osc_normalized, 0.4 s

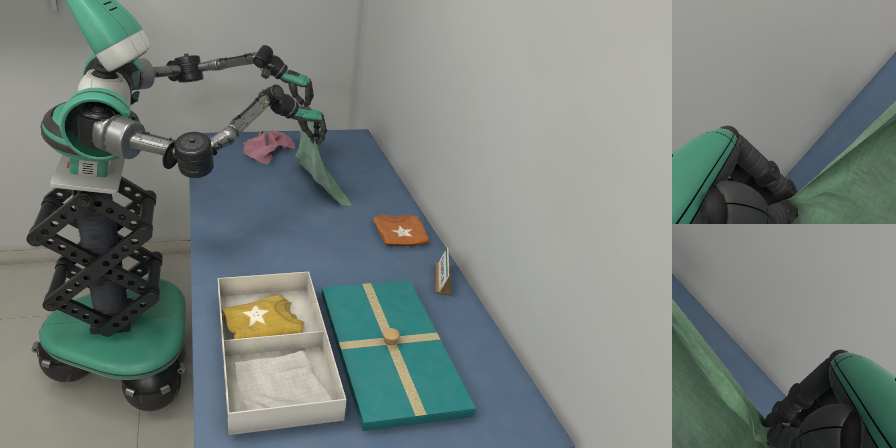R 688 -92 221, 28 0 -96, 93 26 28, 0, tips 15 43 125, 22 53 126, 2 47 125, -13 47 122, -28 49 109. L 695 172 234, 27 -1 -96, -93 26 -27, 0, tips 14 -46 122, 22 -51 126, 5 -44 124, -12 -47 122, -28 -49 109. Base. Camera 356 -1834 990, 20 83 -52, 98 -19 7

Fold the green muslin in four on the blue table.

[0.131, -0.176, 0.268, -0.012, -0.141, -0.009, 1.00, 0.000, 0.000, 0.000, 0.000, 0.000, 0.000, 0.000, 0.000, 0.000, 0.000, 0.000, 0.000, 0.000, 0.000, 0.000, 0.076, -0.103, 0.202, -0.005, -0.139, 0.020, 1.00, 0.000, 0.000, 0.000, 0.000, 0.000, 0.000, 0.000, 0.000, 0.000, 0.000, 0.000, 0.000, 0.000, 0.000, 0.000, 0.000, 0.000, 0.000]
